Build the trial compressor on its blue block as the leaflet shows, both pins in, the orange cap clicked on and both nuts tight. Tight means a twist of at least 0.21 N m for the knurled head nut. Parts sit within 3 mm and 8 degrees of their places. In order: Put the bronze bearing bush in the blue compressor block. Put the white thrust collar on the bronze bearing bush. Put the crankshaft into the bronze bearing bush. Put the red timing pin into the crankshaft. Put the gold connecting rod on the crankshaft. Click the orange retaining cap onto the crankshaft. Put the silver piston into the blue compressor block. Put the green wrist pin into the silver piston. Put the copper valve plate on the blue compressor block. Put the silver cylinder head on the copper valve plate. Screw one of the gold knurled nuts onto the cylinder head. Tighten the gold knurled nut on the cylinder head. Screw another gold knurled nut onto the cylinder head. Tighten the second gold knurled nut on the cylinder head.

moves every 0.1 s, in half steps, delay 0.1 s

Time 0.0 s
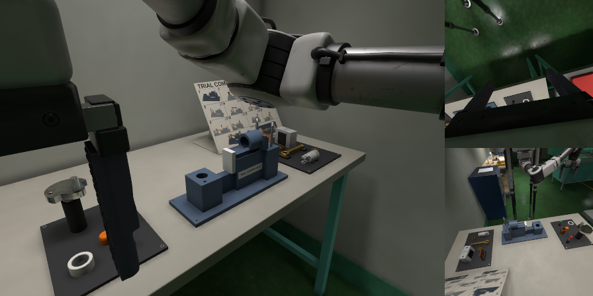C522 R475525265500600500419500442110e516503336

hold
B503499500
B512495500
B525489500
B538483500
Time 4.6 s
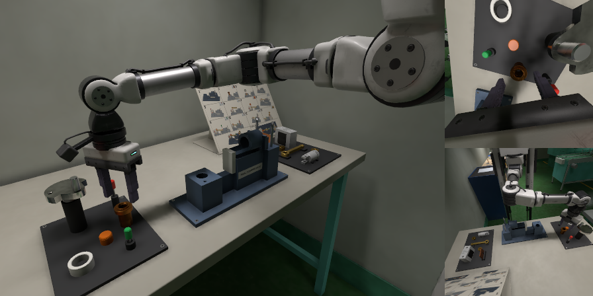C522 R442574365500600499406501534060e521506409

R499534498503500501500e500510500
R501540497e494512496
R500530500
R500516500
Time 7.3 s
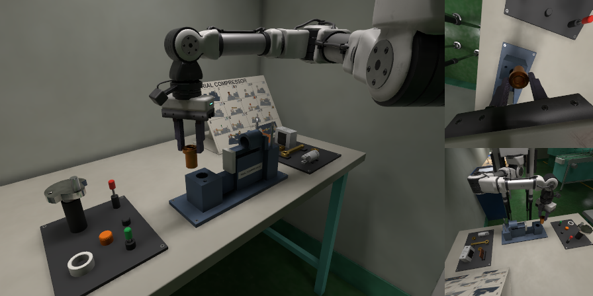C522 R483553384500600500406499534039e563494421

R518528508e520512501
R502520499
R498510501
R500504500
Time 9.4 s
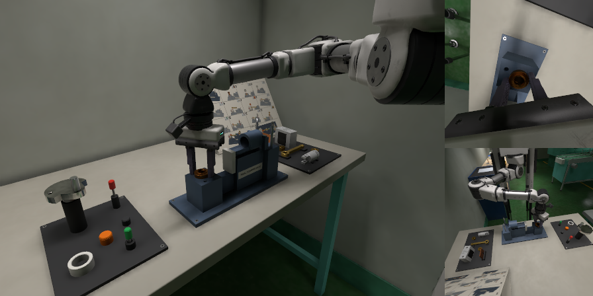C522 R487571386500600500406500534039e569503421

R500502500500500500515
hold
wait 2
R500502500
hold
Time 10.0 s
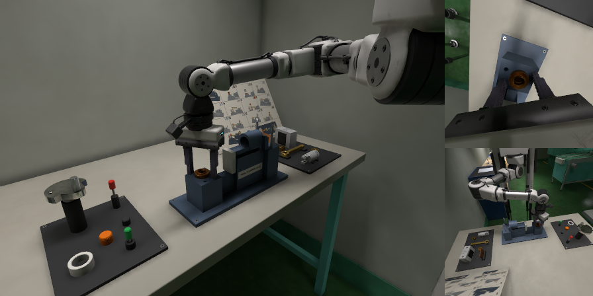C522 R487571386500600500406500534054e569503421

R500486500
R499464498
R485450485500498500500
R460452460500494500500
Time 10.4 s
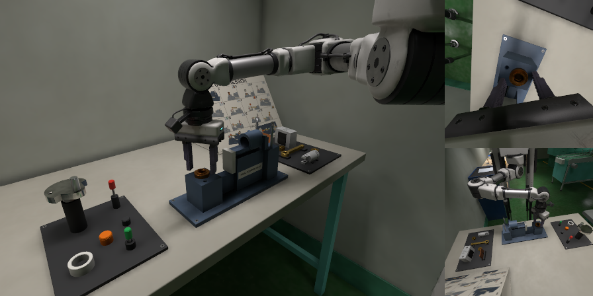C522 R487567386500600500406500534054e569502421

R434472439500492500500e405482496
R422496426500490500500e386494491
R420514421500488500500e379506480
R419520419500488500500e382512475
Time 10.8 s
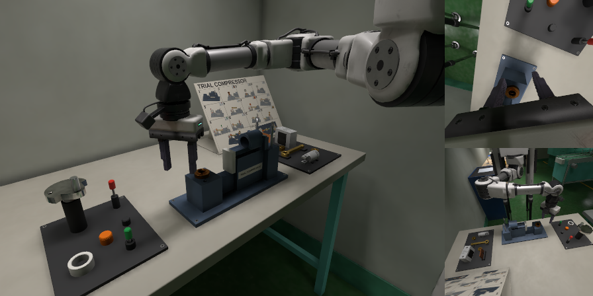C522 R473562373500600500404500528054e553498420

R417522420500488500503e388518468
R418520421498488501500e391514461
R418520421498490501500
R418518421501490502500
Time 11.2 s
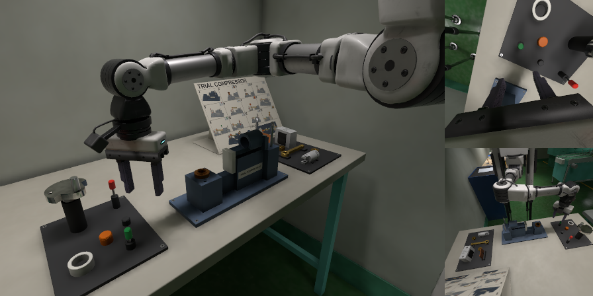C522 R457567357501600500402501520057e529501414

R417518420501488502500e404514440
R417520420501488502500e408512434
R425528427498490501500e422514437
R439546441498492501500
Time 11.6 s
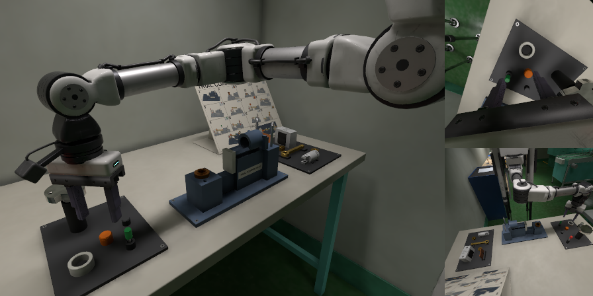C522 R440571341501600501401500512057e509504401

R461550462499494503500
R482548482
R495532498
R501516502500500500500
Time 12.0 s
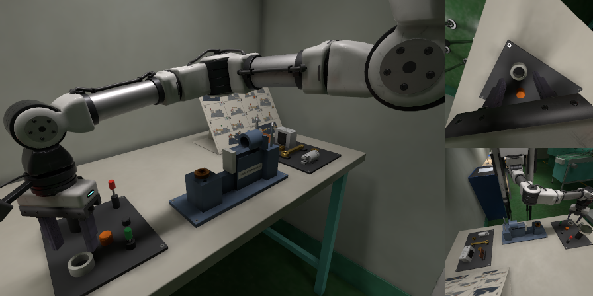C522 R433580334500600500400500509057e500509393

R501504502
R500502500
hold
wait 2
R500520500
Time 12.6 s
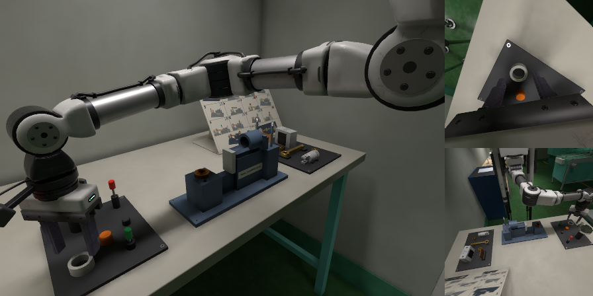C522 R433582334500600500400500509057e500511393

R500538500
R500546500e498518494
R500536500
R502520499
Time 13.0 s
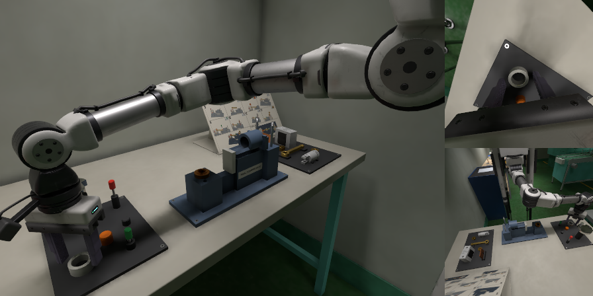C522 R433589334500600500400500509057e500514392

hold
R500500500
R500500500500500500472
hold
hold
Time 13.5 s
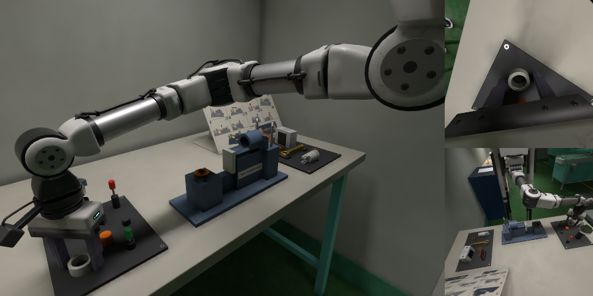C522 R433590334500600500400500509057e500515392

hold
hold
hold
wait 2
R500478500
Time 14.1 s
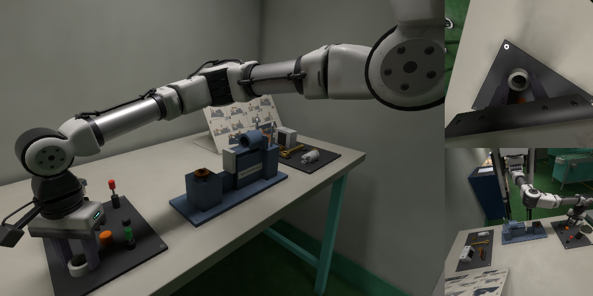C522 R433590334500600500400500509041e500515392

R504454505
R519434520
R537430537e540458544
R555440555500500500500e558462556
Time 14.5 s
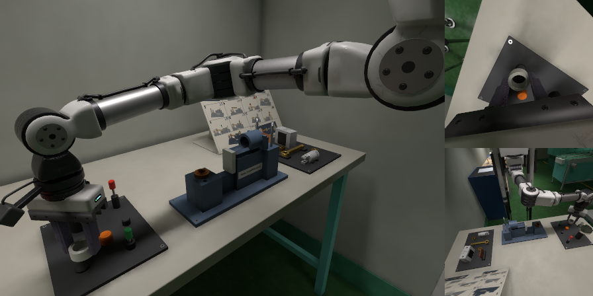C522 R435581336500600500400500509041e502511394

R566454566e570470560
R572464570e582474562
R573466572
R575468571
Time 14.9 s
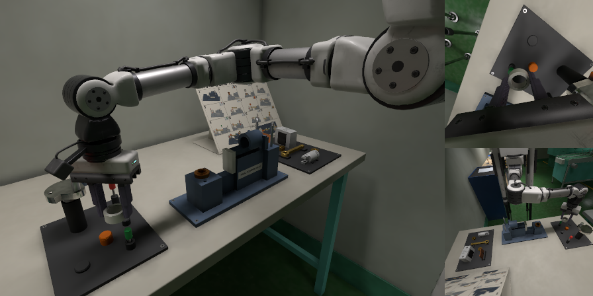C522 R449571349499600500400499509041e515504406

R573466572e593482548
R573466572e594476539
R574466569e596474534
R574466569e600480528
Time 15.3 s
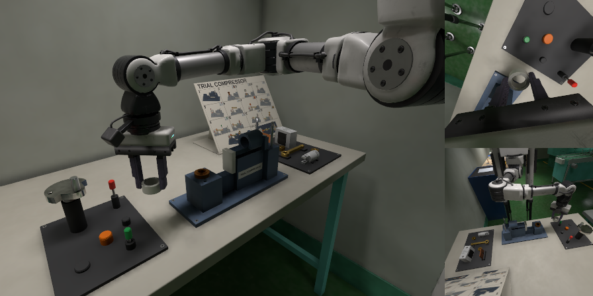C522 R464564364500600500400500509041e534500416

R572466570e602480523
R573468572e604482516
R570470571e601482508
R561492559
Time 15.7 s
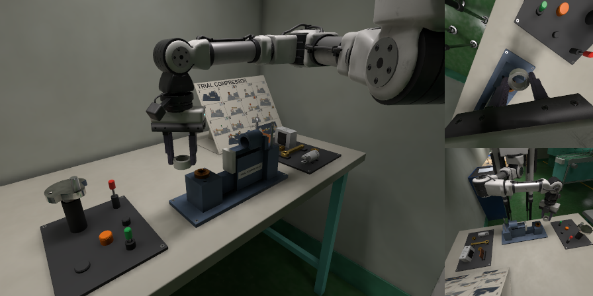C522 R479557378500600500400500509041e556496421

R547516546
R525530524
R510528509
R500518500
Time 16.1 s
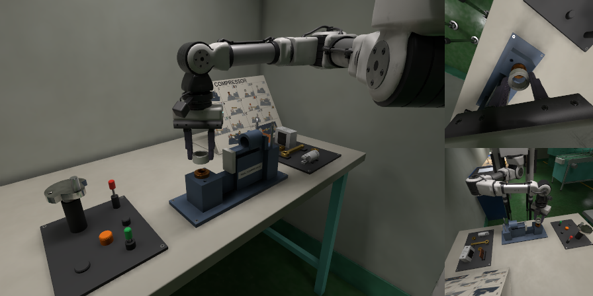C522 R487560386500600500400500509041e570497421

R500510500
hold
R500502500
R500502500
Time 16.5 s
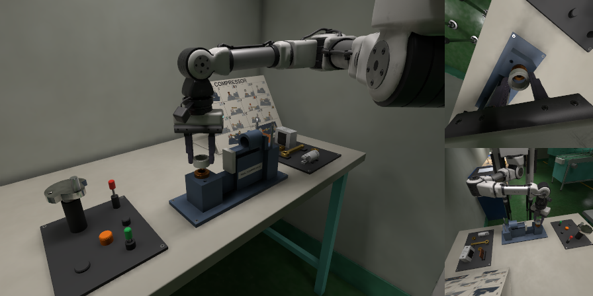C522 R487562386500600500400500509041e570499421

hold
hold
hold
R500512500
R500524500
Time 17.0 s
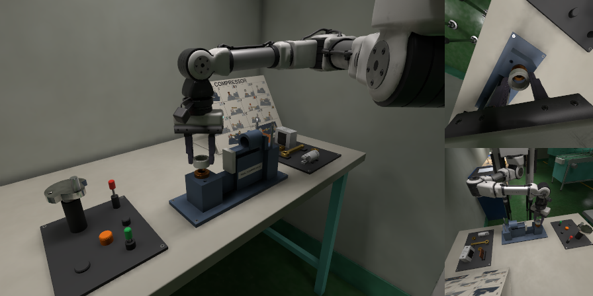C522 R487562386500600500400500509041e570499421

R500528500
R498520501
R500510500
R500504500
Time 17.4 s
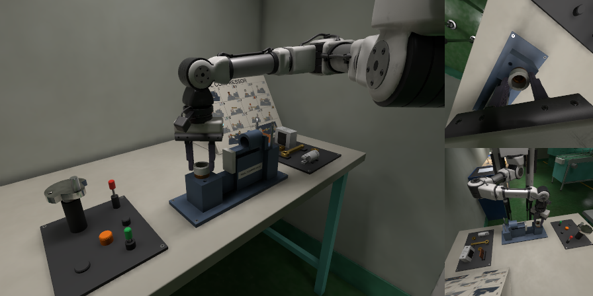C522 R487567386500600500400500509041e570502421

hold
hold
R500502500500500500515
hold
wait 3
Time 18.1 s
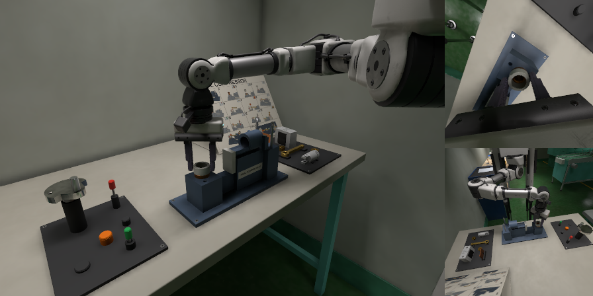C522 R487567386500600500400500509052e570502421

hold
R500488500
R497464499e496474500
R482444492500490500506
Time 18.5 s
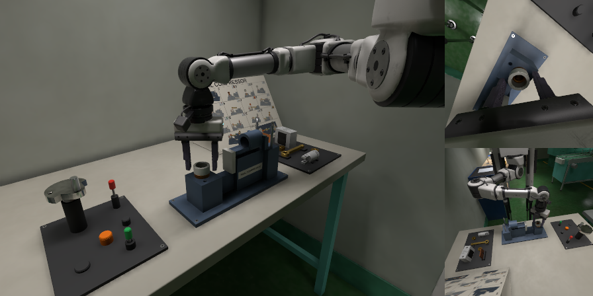C522 R487566386500600500400500509056e570502421

R452436483500476500500
R424452473500460500513
R402474467500448500500
R392490464500442500521e383494483
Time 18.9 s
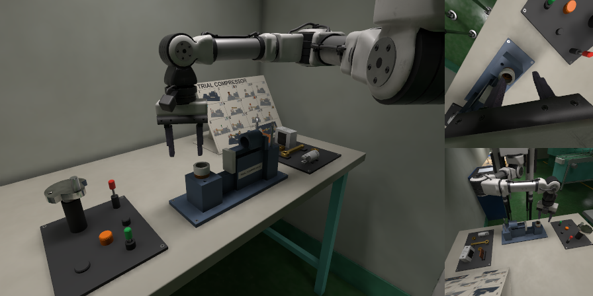C522 R476555382500600500401500489058e560496421

R390496463500442500500
R392496462500442500507
R392498462500442500500
R392498462501442502508e395500455
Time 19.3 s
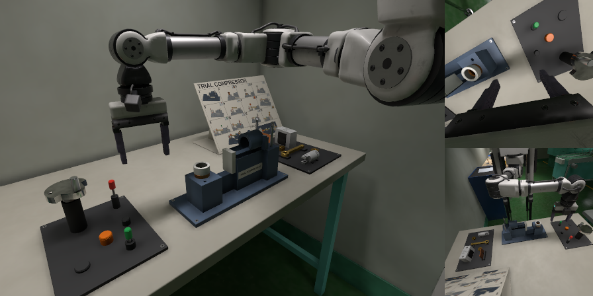C522 R453554375501600500414501450084e536496416

R390498463501442502500e399498449
R390496463501442502507e399500440
R390496463500442500500e406502435
R399508466501448502505e415508435
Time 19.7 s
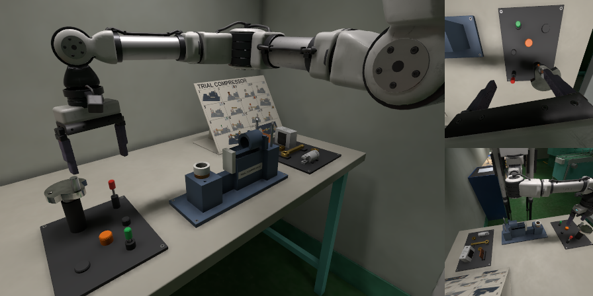C522 R431553367501600500441501419099e515496406

R415526472501456502500e430514440
R442544481501470502500e457524459
R471544492e478522483
R494532500501496502500
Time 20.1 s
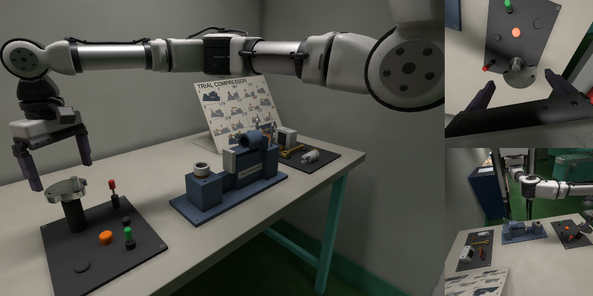C522 R416558362501600500465500406104e501499394

R501518502
R501504502
hold
hold
hold
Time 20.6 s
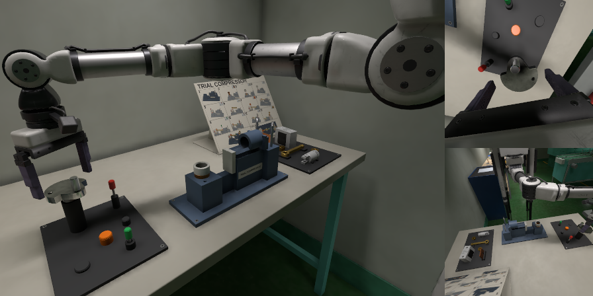C522 R416562362500600501466501406104e500501393

R500518500498500501500
R498534501
R498540501
R498530501
R500518500
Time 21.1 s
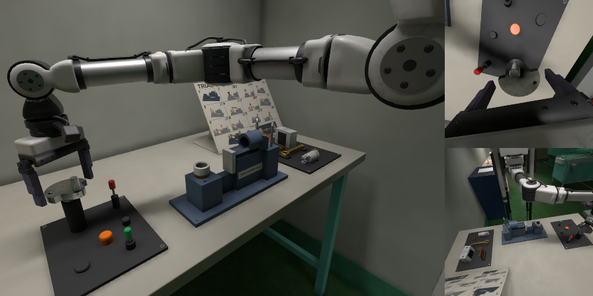C522 R415567362500600500466500406104e500504393

hold
hold
R500500500500500500465
hold
hold
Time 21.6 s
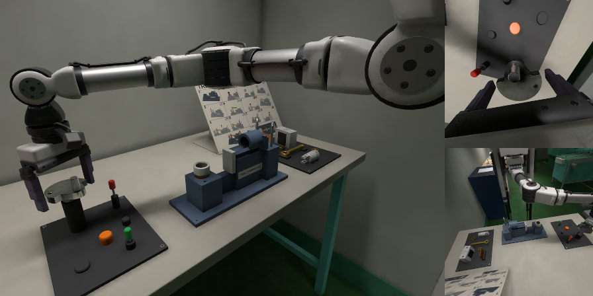C522 R415569362500600500466500406104e500505393

hold
hold
hold
hold
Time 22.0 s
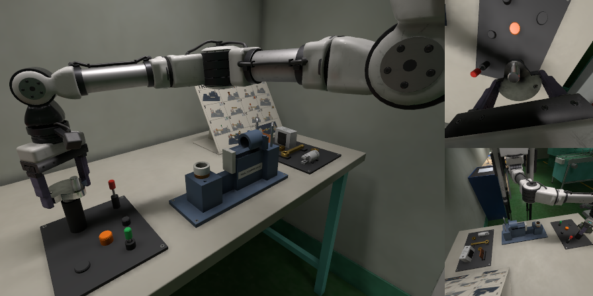C522 R415569362500600500466500406081e500505393

hold
R500476500
R500452500e502470504
R500420500
R502402499
R504392500
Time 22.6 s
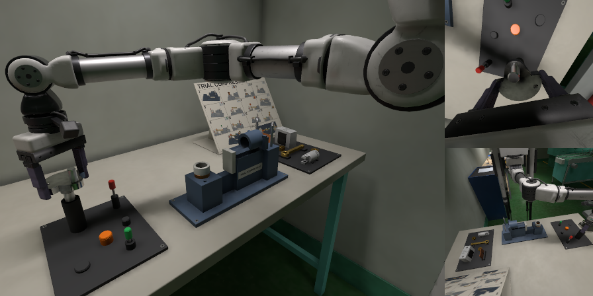C522 R415562362500600500466500406081e500501393

R513398505500496500500e511450506
R538418514500484500500e532456526
R567440522500470500500e556468546
R586462530500464500500e571484557
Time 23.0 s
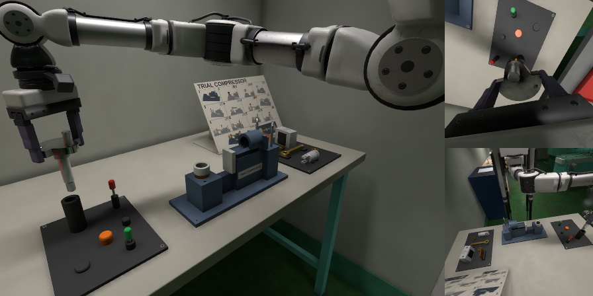C522 R419543363500600500470500405081e503492395

R591474532500462500500e577490557
R591482532500462500500e578494552
R593482531500460500500e581498549
R593482531499462498500e580498543
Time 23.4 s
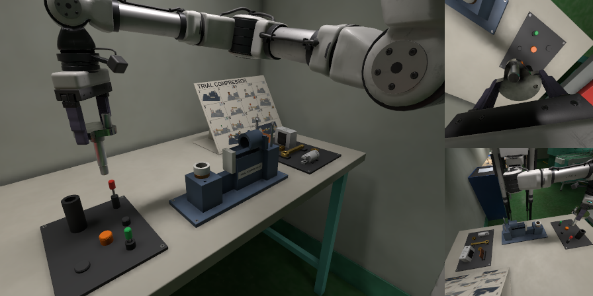C522 R436537369499600500496500400081e518489407

R593484531499462498500e583502539
R593484531500462500500e583502533
R592482529500460500500e586508531
R593482531501460497500e589502526
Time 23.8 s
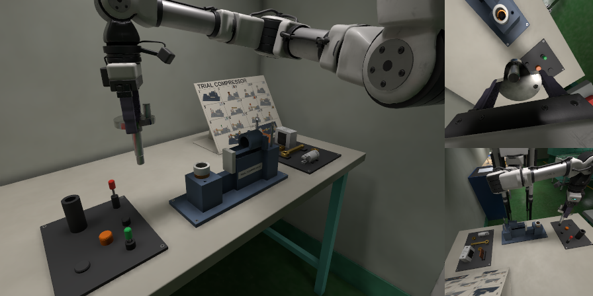C522 R455534376499600500523500403081e535490415

R593482531499462498500e596472517
R593484531500462500500e602472512
R590486530500462500500e597494510
R578504526500466500500e583516507
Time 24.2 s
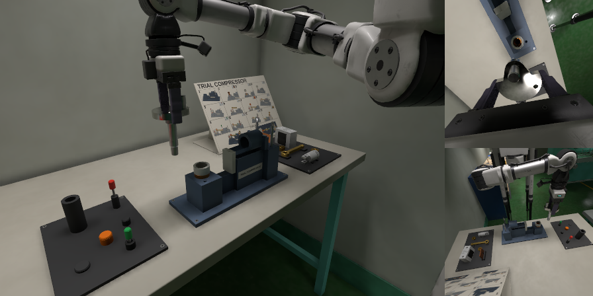C522 R474532382500600500548500412081e555487419

R560526521499474498500e565528506
R534534510499486498500e538526504
R512526504e514520503
R502516499e503508501
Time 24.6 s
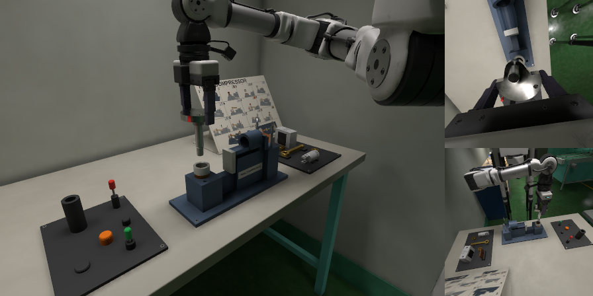C522 R487536386500600499564499423081e569492421

R500506500e500502500
R500500500e500500500
hold
hold
